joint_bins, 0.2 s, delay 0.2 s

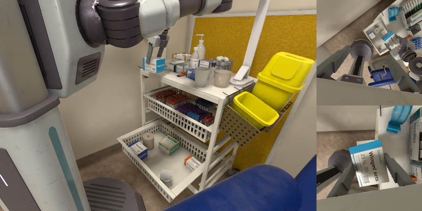R joints 112 50 -100 111 -71 14 -84, 515 -205 890, 17 29 -94, 86 -52 0, 74. L joints 154 -16 -146 63 -29 86 -172, 499 -53 1145, 0 0 -100, 0 -100 0, 104. Torso joints 571. Camera -340 -365 1064, 88 13 -46, 16 -99 2

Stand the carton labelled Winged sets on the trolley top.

125 126 126 109 127 128 121 179 128 129 129 130 128 127 128 255 129
